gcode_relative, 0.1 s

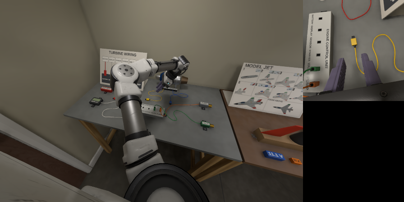R 794 150 118, -12 55 -83, 98 21 -1, 30. Camera 248 24 551, 68 21 -70, 30 -95 0

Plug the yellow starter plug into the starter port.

G91 G1 X-1.4 Y2.1 Z-4.8
